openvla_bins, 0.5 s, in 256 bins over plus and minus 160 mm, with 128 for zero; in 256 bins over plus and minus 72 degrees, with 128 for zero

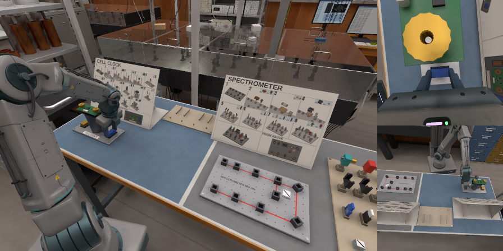R -372 28 873, -27 66 70, 45 -56 70, 43. Base. Camera 595, -1 -78 -62

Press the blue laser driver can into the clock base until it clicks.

128 127 127 128 128 128 134 128 128 128
